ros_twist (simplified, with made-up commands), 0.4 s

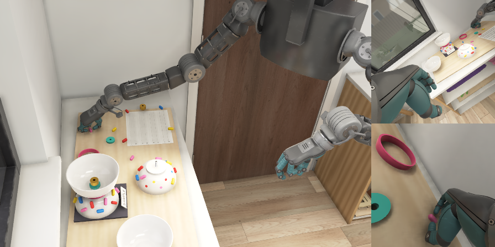R 569 -660 11, -10 -29 -95, 93 -38 2, 11, tips 17 28 107, 18 66 107, 7 44 74, -10 40 66. L 518 242 313, 0 0 -100, -77 64 0, 40, tips 15 -19 125, 23 -74 125, 6 -74 125, -10 -40 66. Base. Camera 1408 492 1183, -62 -46 -63, -62 78 4

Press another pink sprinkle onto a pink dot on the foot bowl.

right_twist: {linear: {x: 0.001, y: 0.002, z: -0.010}, angular: {x: 0.00, y: 0.00, z: 0.00}}
right_gripper: {position: 0.005}
right_thumb: {thumb_x: 0.002, thumb_y: 0.012, thumb_z: -0.001}
right_index: {index_x: 0.000, index_y: -0.011, index_z: 0.002}
right_middle: {middle_x: 0.000, middle_y: 0.000, middle_z: 0.000}
right_ring: {ring_x: 0.000, ring_y: 0.000, ring_z: 0.000}
left_twist: {linear: {x: 0.000, y: 0.000, z: 0.000}, angular: {x: 0.00, y: 0.00, z: 0.00}}
left_gripper: {position: 0.040}
left_thumb: {thumb_x: 0.000, thumb_y: 0.000, thumb_z: 0.000}
left_index: {index_x: 0.000, index_y: 0.000, index_z: 0.000}
left_middle: {middle_x: 0.000, middle_y: 0.000, middle_z: 0.000}
left_ring: {ring_x: 0.000, ring_y: 0.000, ring_z: 0.000}
cmd_vel: {linear: {x: 0.000, y: 0.000}, angular: {z: 0.000}}
